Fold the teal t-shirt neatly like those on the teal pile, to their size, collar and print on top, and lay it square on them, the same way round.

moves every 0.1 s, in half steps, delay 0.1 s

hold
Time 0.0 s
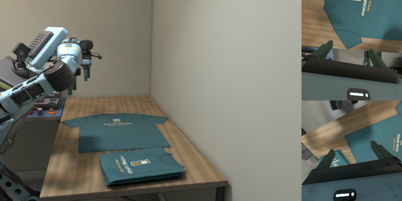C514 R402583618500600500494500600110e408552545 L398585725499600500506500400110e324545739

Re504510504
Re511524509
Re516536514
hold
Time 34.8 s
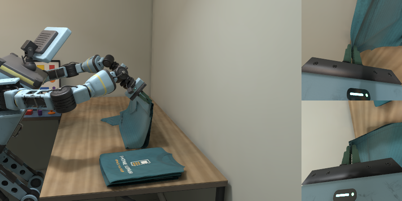C514 R502595623573566516435575486004e405581568 L468596777573566516435575485005e356580788

hold
hold
R500498500
hold
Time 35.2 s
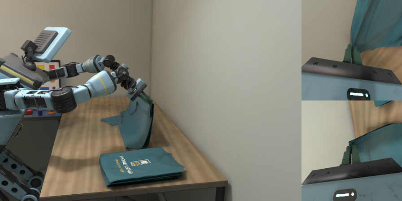C514 R503596623573566516435575486004e405582568 L468596777572567516435574485005e357580787

hold
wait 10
R504502500 L502502502
R508502501 L506502503500500498500
R512504503 L514504502
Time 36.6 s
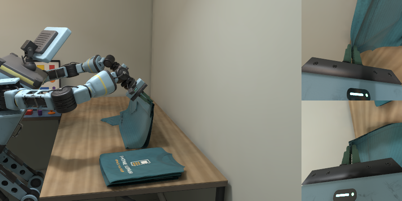C514 R503596623573566516435575486004e405581568 L469597777572567516435574485005e357580787

R517504504 L519504504502500498500
R519506504 L519506504502500498500
R519506504500500498500 L519506506e507494491
R519506504e505496513 L521506506502498496500e509494489
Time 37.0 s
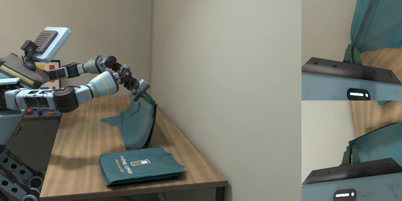C514 R507597624573566517435575486004e406582572 L472598778574566516436575486005e359581785

R519504504500500496500 L519504504e513500489
R514500502 L514502502
R510508501 L508504503
hold
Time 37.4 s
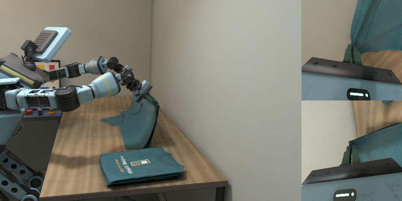C514 R510598625574565517437576486004e407582574 L476599779574565517437576486005e361581783

L500500502
hold
hold
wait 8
R496500498 L496500498
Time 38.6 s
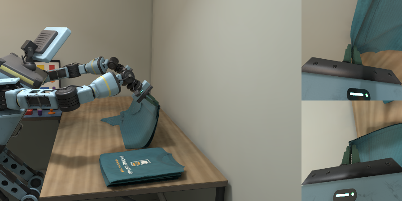C514 R511598625574565517437576486004e407582575 L476599779574565517437576486005e361581783

R492500497 L492500499
R483500496 L484500498
R475498493 L475500495
R469498491 L467500492500502498500
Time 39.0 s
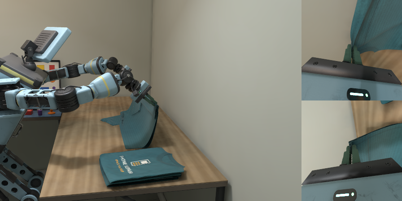C514 R508598625574565516437576486004e407582573 L474599778575564517437576486005e360581784

R463498492 L463500492
R461500492 L461500492
R461504490 L461502492500500502500
R461510490 L461508490
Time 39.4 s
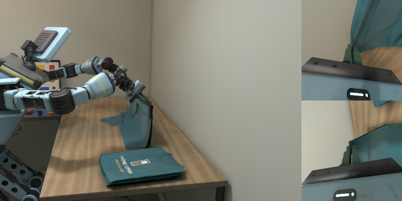C514 R500598623575565516437576486004e404583566 L466599777575564517438577486005e354582790

R461514490500502502500 L461514492498500502500
R461518490 L463518492498500504500
R463520492498500504500e481500470 L465520492
R465520492 L465522492
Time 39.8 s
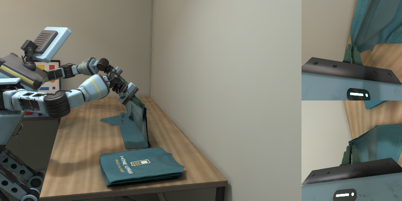C514 R492601621574565516436576486004e400585559 L458602775574565516436576486005e348583794

R465518492 L465522494500500502500
R465524492500500502500 L465522494
R467522492500500502500 L465522494498500502500
R467524494 L467526494
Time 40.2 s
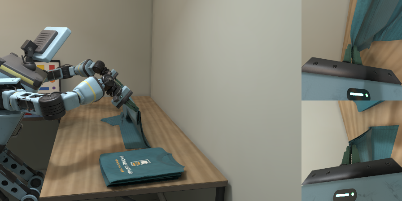C514 R484606620573566516435575486004e396585553 L450607773573566516435575486005e343585798

R467526494498500502500 L469526493500500502500
R469528491 L469528493e479500510
R471528491500500502500 L469528493500500502500e479504510
R475526493500500502500 L475524495498500502500e483504508
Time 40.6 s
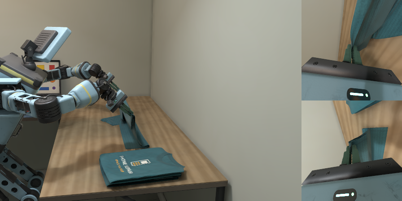C514 R477611618572567516434574485004e393588549 L443612771573567516435574486005e338587800

R479522496 L481522496e489508505
R486514498 L488514499e492504503
R492512499 L492512499500500502500
L496500498
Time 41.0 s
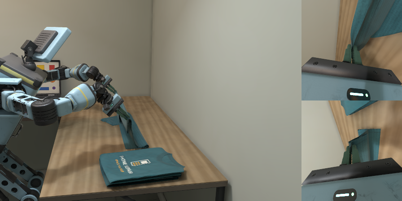C514 R473615617572568516434574485004e391589546 L439616771572568515434574485005e334588802

R500502498500500502500
hold
hold
R500500500
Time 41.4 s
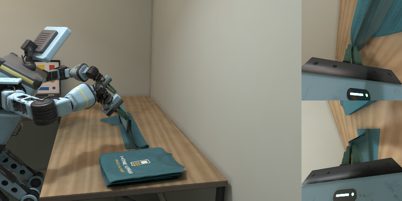C514 R473616617571568516433573485004e390589546 L439617770572568515434573485005e334588802

hold
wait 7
R498502498 L498504500
R494504499 L494506501
R488510497 L488512499
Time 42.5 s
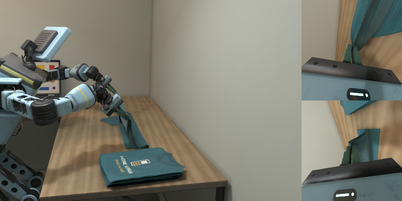C514 R473616617571568516433573485004e390589545 L439617770572568515434573485005e334588802

R483516496 L484516498
R477524494498500502500 L477522494500498502500
R471528493 L471528493
R469530491498500502500 L469530493500500504500
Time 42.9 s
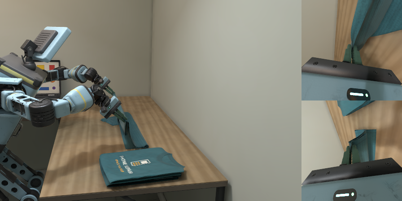C514 R470619616571569516433573485004e388590544 L435620770571568516433573485005e332590803

R469530491 L469530495
R469532493500500504500 L469532495
R469532493 L469534493500500502500
R469532493 L469532493
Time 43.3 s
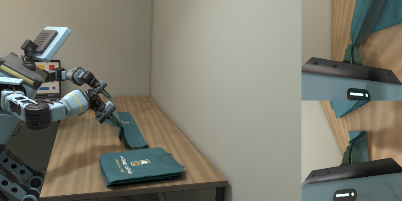C514 R463626615570570515432572485004e385592540 L429627768570569516432572485005e327592804

R471532493498500502500 L471530493500500502500
R469532493 L469532495498498502500
R469530493 L469532495498500502500
R469530491500502502500 L469532493
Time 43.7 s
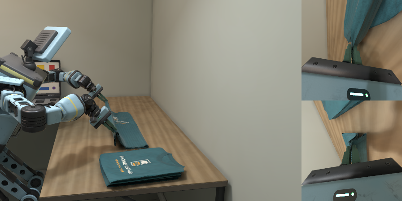C514 R456633613569571515431571484004e381594537 L422634767569570516431571484005e323594805

R469532491 L471530493500500502500
R471532493498500502500 L471532493
R471532493 L471532495500500502500
R471532493500500502500 L471534495500500504500
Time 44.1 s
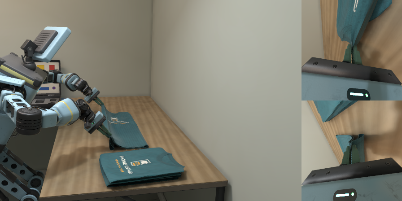C514 R450640612568571515430570485004e378596535 L416641765569571515431570484005e319596806

R473534493500500504500 L473534493
R475536495498500504500 L475536495498500504500
R475534495498500504500e493500495 L475534497498500504500
R479530496 L479530496e494502501
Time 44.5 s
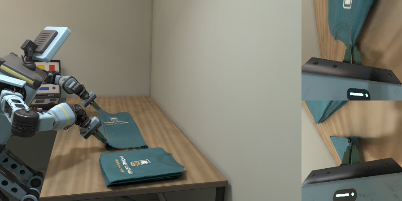C514 R444647611567573515429569484004e375598533 L410648764567573515429569484005e316598807

R485522496500500502500 L485524496500500502500e500498500
R490516497 L492514499
R494510499498500502500 L494510499500500502500
hold
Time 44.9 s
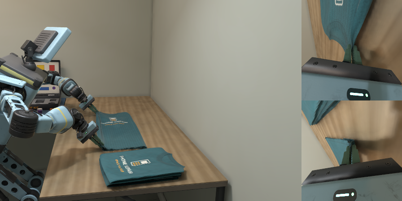C514 R441652610566574515428568484004e374598532 L407653763566574515428568484005e315598807

hold
hold
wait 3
R498502500502500500500 L498502498
R496504500 L496502496
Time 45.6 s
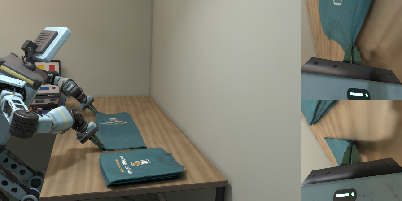C514 R440653610566574514428567484004e374598532 L406654763566574515428567484005e315598807

R494504501502500498500 L495504494
R496504502 L496504496500500498500
R498502502 L498502498
hold
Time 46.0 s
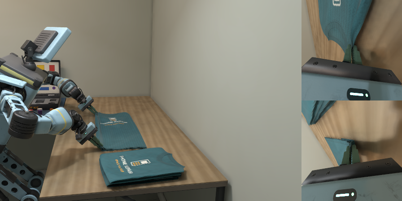C514 R439654610566573515428568484004e373599532 L405654762566573515429568484005e315599807

hold
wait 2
R500500500500500500515 L500500500500500502515
hold
hold
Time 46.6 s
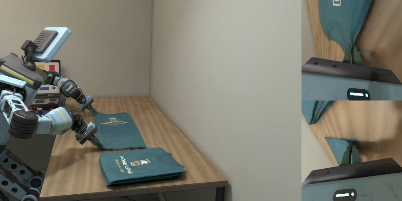C514 R439654610566573515429568484012e374599532 L405654762566574515428568484011e315599807

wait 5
R498500500
R496500500 L498500498
R494500499500500502500 L494500499
R490500499 L490500497
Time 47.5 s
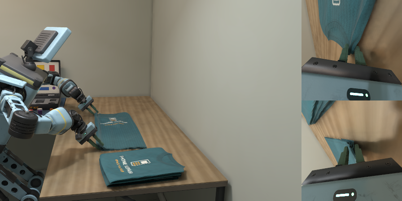C514 R439654610566573515428568484019e373599532 L405654762566574515428568484020e315599807

R486498498498500502500 L485500496498500502500
R481498496498500504500 L481498494498500504500
R479496496499500506500 L479496494499500506500
R475494497497500508500 L475494495499500508500
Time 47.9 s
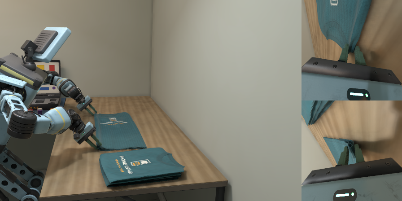C514 R436654610565575515427566484019e372598531 L402654761565575514427566484020e313598807

R475490495497500510500 L475490495497500512500
R475482495498500514500 L475482495496500515500
R479478494496500519500 L479476496496500519500
R487474495494500521500 L486474498496500521500
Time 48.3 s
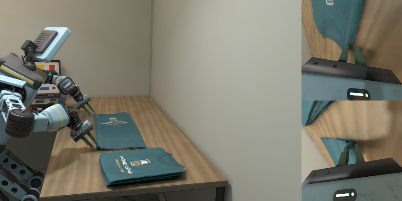C514 R431651609559580513422560483019e371596530 L397652760558580513422560482020e312596808

R494472499494500523500 L494472499496500523500
R496468498495500525500 L496468498495498525500
R496462498495500525500 L498462500495498525500
R496458498495500525500 L498458498495500525500
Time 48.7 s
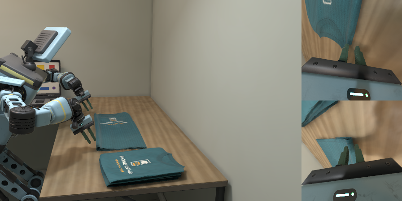C514 R429645608544589510413546481019e374594532 L395646760544589510413545480020e315593807

R498456500495500525500 L498454498495500525500
R500452500495500525500 L498452500495500525500
R500454500494500523500e528480521 L500456500494500523500
R502460500496500517500e522478518 L500460500496500519500e525476493
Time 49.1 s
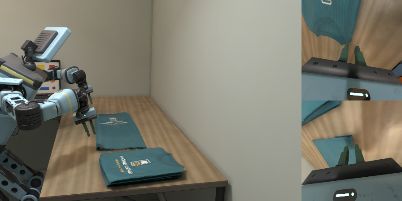C514 R428635608527596507406528479019e379590535 L394636759527596506406528479020e321590806

R502472500497500512500 L500470500497500512500e519482494
R500482500499500508500 L500480500499500508500e512490497
R500490500498500504500 L500492500
L502496500
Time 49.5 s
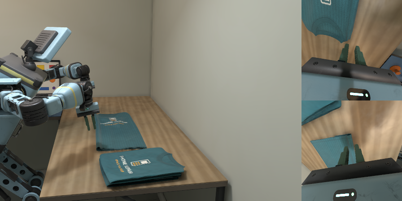C514 R428629608517598505404518478019e383587538 L394629759517598504404517479020e325586805

hold
hold
B500499501
B501496509
B502491523
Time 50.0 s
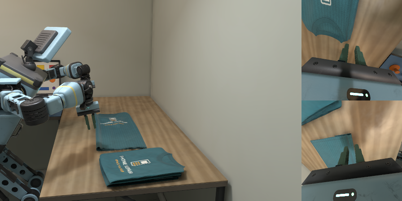C514 R428628608517598504404517478019e383587539 L394629759516599504404517479020e326586805

B503484539
B504478552
B505475562
B506473568
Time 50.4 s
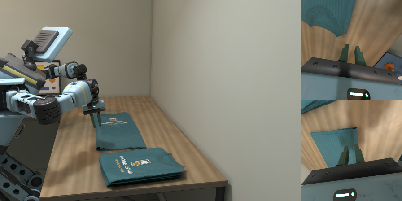C514 R435628617516598506407517468019e398587543 L386629763516599506407517468020e313586801

B506472570
B506473567
B505476559
B504481548
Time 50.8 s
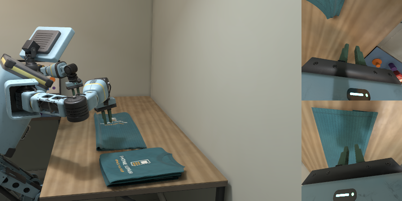C514 R447628635515598509415517450019e425587555 L368629768515599509415517450020e289586791

B503487533
B501493517
hold
hold
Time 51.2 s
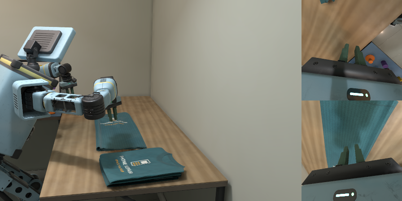C514 R451628645514599511421517441019e439587564 L359629770513599510421517441020e277586783

hold
hold
hold
hold
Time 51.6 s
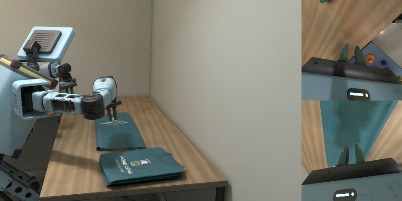C514 R451628645514598511421517441019e438587563 L359629770513599510421517441020e278586783

hold
R500500504500498500540 L504500496500498500540
R503500508500496500540 L507500491500496500540
R505502513498494500540 L514502482498494500540
R508502517498492500540 L523502473498492500540
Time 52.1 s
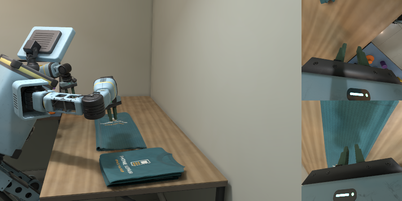C514 R451628646514598511422517440019e439587564 L359629769513599511422517440039e279586783

R509504525498488500540 L530502465498488500536
R512504533498484500540 L537504456498484500500
R514506539498480502540 L545506447496480500500
R517506542496478502540 L552506440496478502500
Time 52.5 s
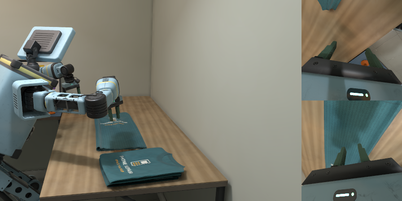C514 R453628651512599510427516433043e441587570 L366629761512599510427516433090e288586784

R519508546496474500532 L555508434496476502500e591496488
R520510550496472500500 L557510431496474500500e587494485
R518510550496474500500 L557510431496472500500e588498478
R517510548496474500500 L555512434496472500500e584502475
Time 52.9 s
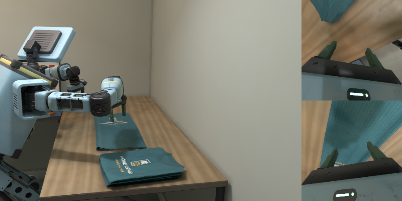C514 R457630661509599509441513420090e444588580 L377631748509599510440513421090e307586782

R519512546498474500500 L555512434496474500500e583504469
R517514544496474502500 L553512436496474500500e579506465
R517514544496472502500 L551514436496472500500e574504462
R517514544496472500500 L552514438494472501500e568504460
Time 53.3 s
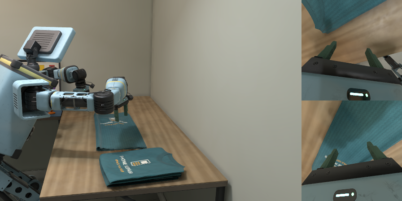C514 R461633671506600508458510410090e446589591 L389633733506599508458510410090e325587775

R517514542496474500500 L552516440494474501500
R517514542496474500500 L550516440496474500500
R517516542498474500500 L548516440496474500500
R514516541498472500500 L548516442496474500500
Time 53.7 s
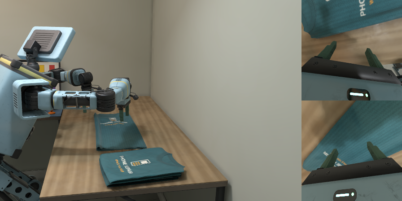C514 R464636681504600505477506403090e446589603 L400637720503600506477507403090e340588766

R514516539496472500500 L548516444496472500500
R514518539496474500500 L546516445496474500500e549504448
R514520539496476502500 L544518445496476498500
R514520537498478502500 L543518447496478498500
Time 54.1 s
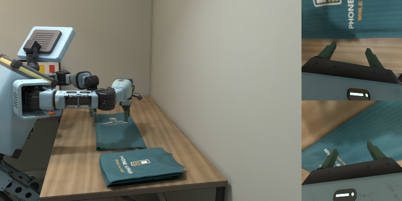C514 R468639689502600503497503400090e445591614 L411640708501600504497504400090e351590755

R514518535498482500500 L539520454496482500500
R513520531498484498500 L538520458498484500500
R511518527498484500500 L532520464498484500500
R508516521498486500500 L525518469498486500500
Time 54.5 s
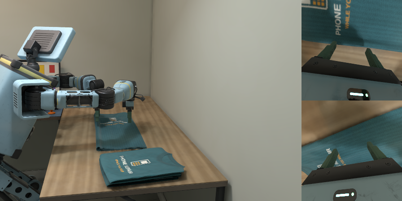C514 R470644697501600501512501401090e442592624 L419645697500600501512501401090e359593744

R506514517498490500500 L520514476498490500500
R505510513500492500500 L514510482500492498500
R505506508500494500500 L511506489500494498500
R502504504 L507504493
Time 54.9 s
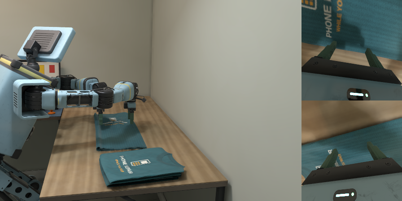C514 R472647701500600500521500402090e440593631 L424648692500600500521500402090e362595738

hold
L500500498
hold
hold
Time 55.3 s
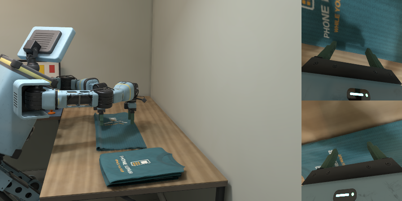C514 R472647701500600500522500402090e439594632 L425648691500600500522500402090e363595737

R500504500 L500504500
R500510500 L502510500
R498516500 L502516500
R498518500 L502518498
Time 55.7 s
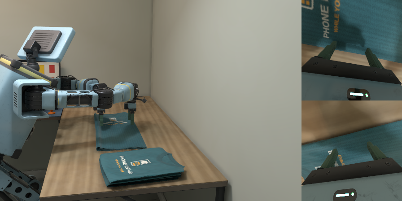C514 R472648701500600500522500402090e439594631 L425649691500600500522500402090e363596737

R498520500 L502520498e502504496
R500520500 L502518498e500502498
R500516500 L502514498
R498512500 L502512498498498500500
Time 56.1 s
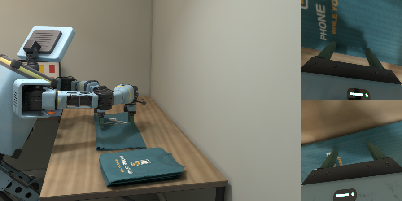C514 R472652701500600500522500402090e439596631 L425653690500600500522500402090e363597736

hold
R500502500
hold
hold
hold
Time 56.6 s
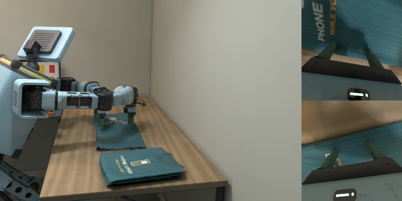C514 R472654701500600500522500402090e439597631 L426655690500600499522499403090e363598736

R500502500 L500504500
R500506500 L500508500
R500510500 L500508500
R500510500 L500508500
R500508500 L500508500
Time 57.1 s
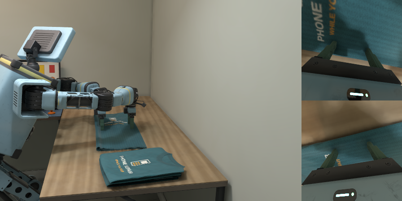C514 R472655701500600500522500402090e439598631 L426656690500600499522499403090e363599736

R500508500 L500508500
R500508500 L500508500
R498510500 L500510500
R498510500 L500510500
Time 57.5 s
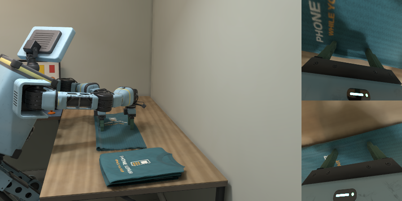C514 R472657701500600500522500402090e439598632 L426657690500600499522499403090e363599735

R500510500 L500508502
L500508502
hold
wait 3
R500510500500500500497 L500508502500500502497
